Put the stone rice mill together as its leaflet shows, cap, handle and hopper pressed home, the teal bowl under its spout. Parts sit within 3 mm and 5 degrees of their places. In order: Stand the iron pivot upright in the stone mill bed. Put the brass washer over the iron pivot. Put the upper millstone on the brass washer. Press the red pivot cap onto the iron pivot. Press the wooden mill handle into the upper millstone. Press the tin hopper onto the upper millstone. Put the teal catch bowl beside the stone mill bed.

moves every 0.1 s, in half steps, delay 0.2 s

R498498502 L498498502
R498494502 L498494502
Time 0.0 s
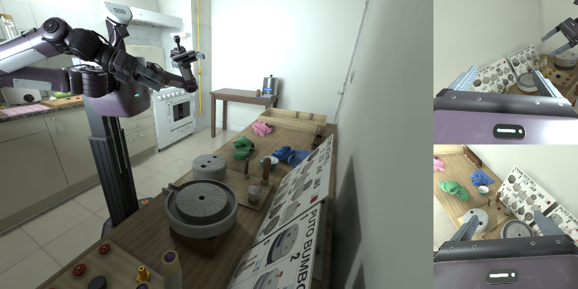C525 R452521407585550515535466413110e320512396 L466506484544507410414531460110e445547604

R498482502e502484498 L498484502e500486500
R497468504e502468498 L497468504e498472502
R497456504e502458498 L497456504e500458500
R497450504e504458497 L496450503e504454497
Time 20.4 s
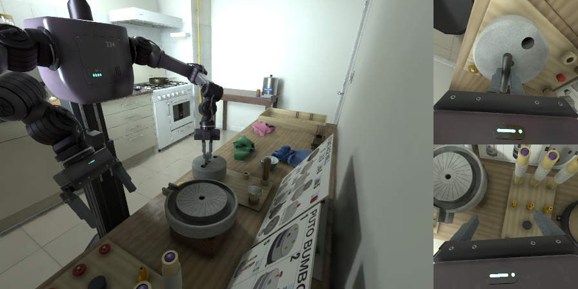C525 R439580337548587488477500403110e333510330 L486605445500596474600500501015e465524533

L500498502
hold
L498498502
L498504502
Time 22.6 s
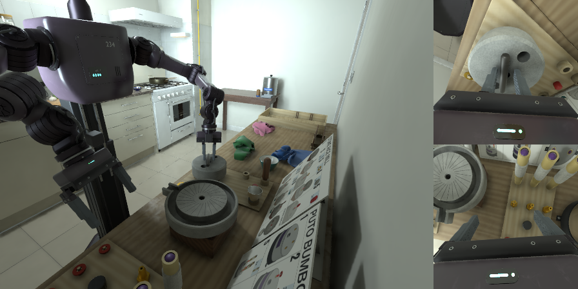C525 R439580337548587488476500403110e333510330 L487609448501597474600500502032e464525535

L498472500506500499500
L499466496514500500500e523488465
L498472488524500501500e535490432
L496480481532500500500e540488408
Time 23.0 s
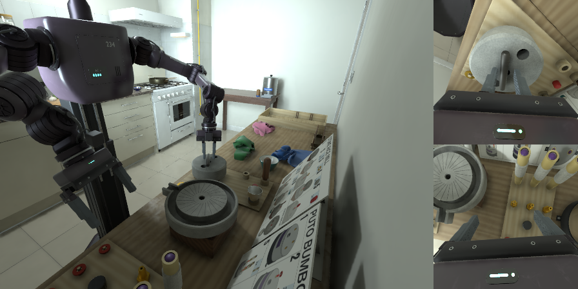C525 R439580337548587488476500403110e333510330 L487607448501597476600500502032e465524534

L495486475534500500500e542472393
L495488473532500500500e541444384
L495490475532500500500e533428375
L499492476532500500500e517428369
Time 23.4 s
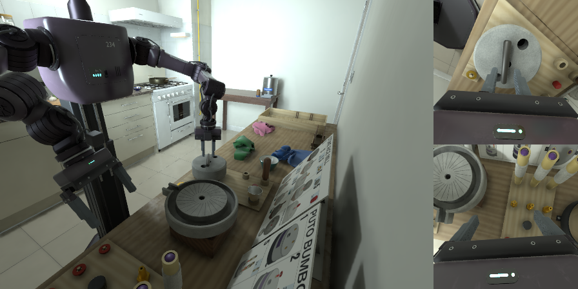C525 R439580337548587488476500403110e333510330 L486602444500600497600500502032e473520516

L499494474532500500500e497444367
L499494480524516503500e488448392
L499496490509544511500e490444438
Re506508499 L500500502500570518500e493444463
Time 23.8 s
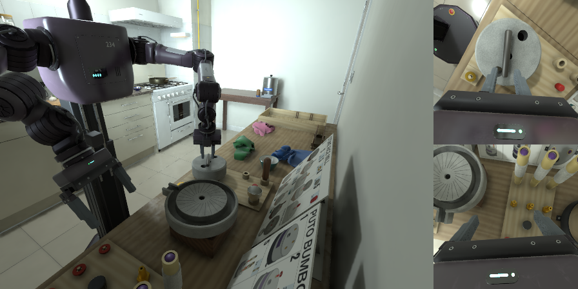C525 R439580337548587488476500403110e332510330 L486601437500598522600500502032e477505489

L499498506499590524500e492450471
L497498504499598526500
L498500502498602528500
L498500502498602528500
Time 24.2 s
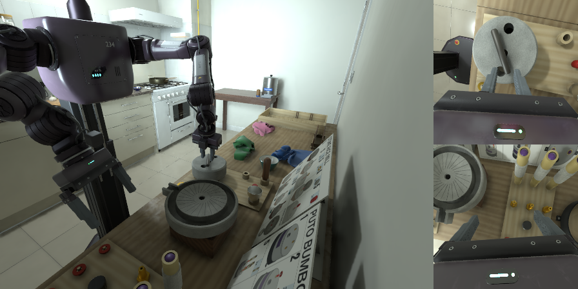C525 R439580337548587488476500403110e333510330 L486600436500596526588513454032e475493479

L498498502499602526500
L500498502499604526500e497494494
L499498504500604528500
L499498504500602528500e499504496
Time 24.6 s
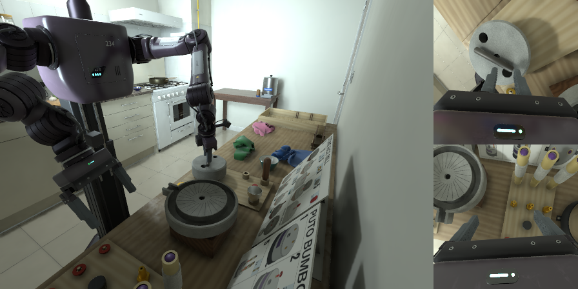C525 R439580337548587489476500403110e333509330 L486600436500597526526525407032e474488476

L498498502498602528500e502506502
L497500504498602528500e500506498
L500500502499602526500e497500492
L497500504499602526500e499504496
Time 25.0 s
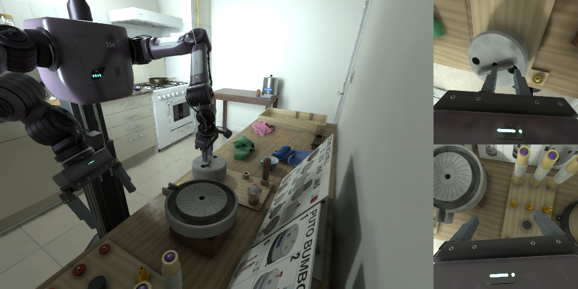C525 R439580337548587488476500403110e333510330 L486600436499597526456523413032e474488476

L497498504498604528500e499504496
L499498504499580522500
L500498502501536510500e499504494
L498500502500508502500
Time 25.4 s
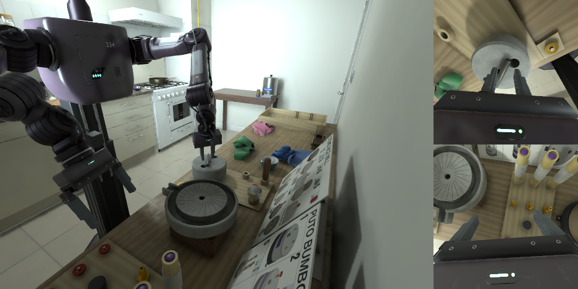C525 R439580337548587489476500403110e333510330 L486600436499597525402504482032e474488476

L499500504
hold
L499506506
L498518512
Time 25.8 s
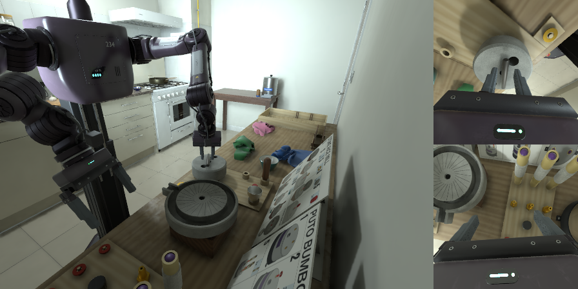C525 R439580337548587488476500403110e333510330 L486601436499597526400500498032e474488476

L500526514500502498500e505532507
L500528512e503536504
L501526510
L499522508
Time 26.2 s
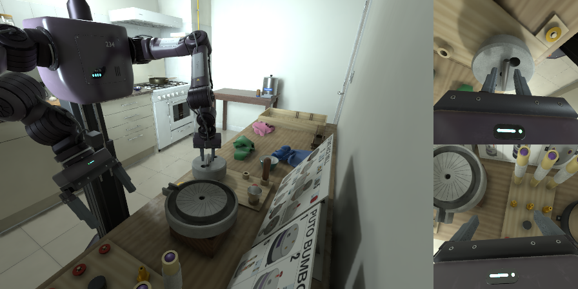C525 R439580337548587489476500403110e333510330 L486604437500597526400500499032e475491477

L497514508
L499504506
L499500504
hold
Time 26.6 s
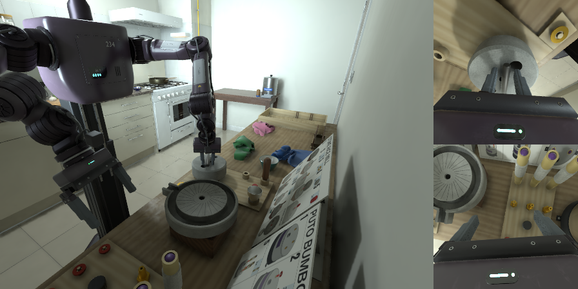C525 R439580337548587488476500403110e333510330 L486609439500597526400500499032e475495478

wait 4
L499498504
hold
hold
hold
L500500502500500500468
hold
hold
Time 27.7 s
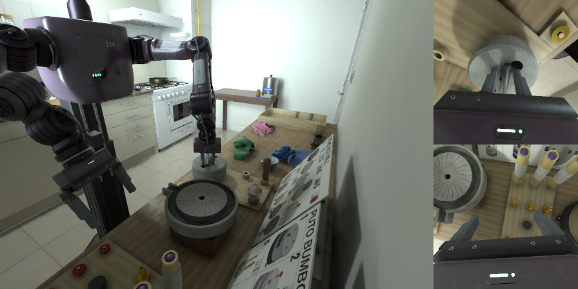C525 R439580337548587488476500403110e333510330 L486609439500597526400500499032e475495478

L497498504
hold
hold
L500488502
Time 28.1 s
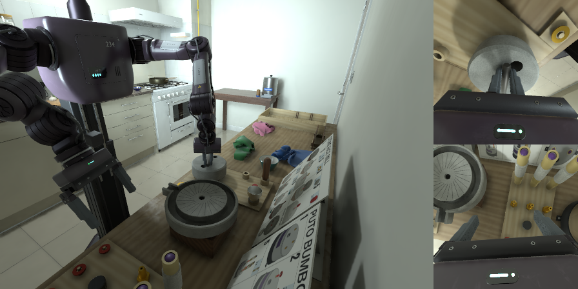C525 R439580337548587488476500403110e333510330 L486609439500597526400500499015e475495478

L500468502
L501458496492498499500
L500464482478494495500
L501472474471490492500
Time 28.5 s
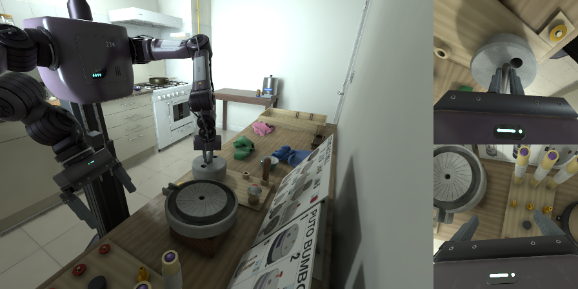C525 R439580337548587489476500403110e333510330 L487605438500597525400501499015e475493479

L504478472467490490500
L504480472465490489500
L504482472465490489500
L504482472467490490500
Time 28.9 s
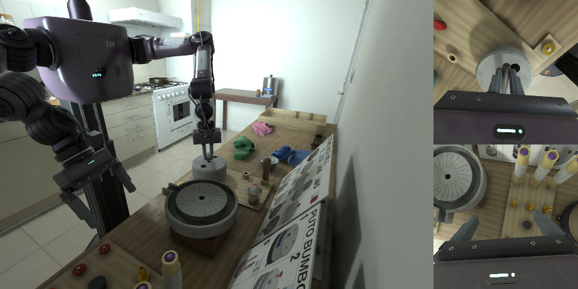C525 R439580337548587488476500403110e332510330 L487600433505600506400505492015e478489491

L504482472467492490500
L504482472465492491500
L503480474465490491500
L503480476467490490500
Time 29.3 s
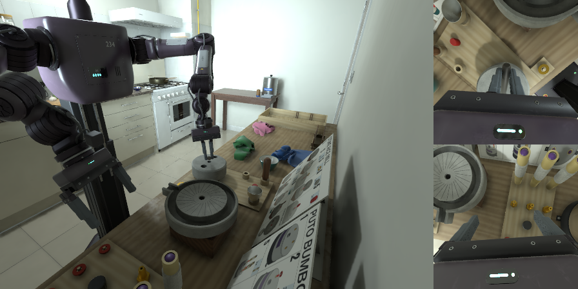C525 R439580337548587489476500403110e333510330 L488596425514596477402510482015e478490504

L503480474467490490500
L503478474465490489500
L503478476465492489500
L505476476465492489500
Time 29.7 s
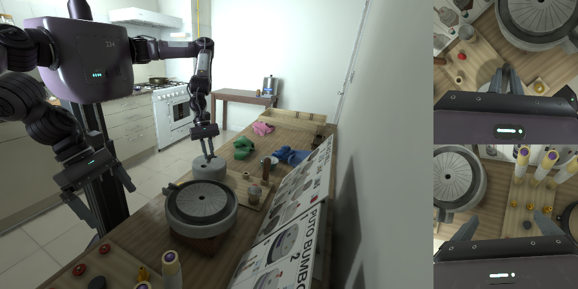C525 R439580337548587488476500403110e333510330 L490592419524586455405511471015e477493515

L503476476465490489500
L503476476465490489500
L503476478467492490500e494524511
L503474478467492490500e495530507
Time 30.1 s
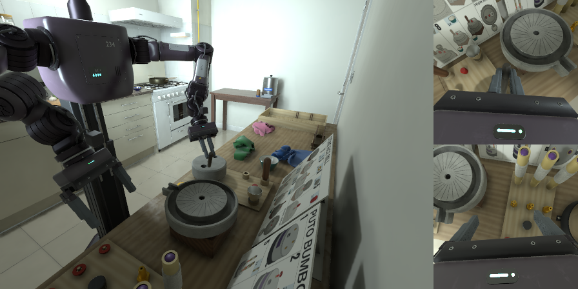C525 R439580337548587488476500403110e333510330 L491587413534569436408510461015e475498523

L505472476465490489500e493546507
L503474478465490491500e494548497
L505474478463490489500e496546487
L503476476467492490500e499542474
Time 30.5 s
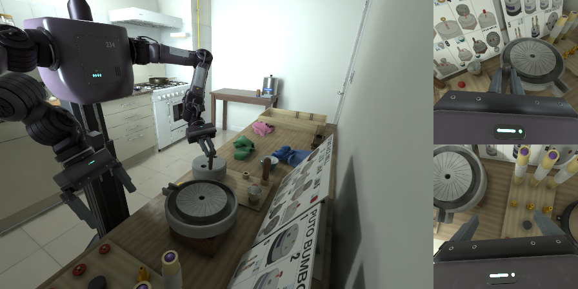C525 R439580337548587488476500403110e333510330 L492582408544548424412506453015e474506526

L502480472475494493500
L499484476483496494500
hold
hold
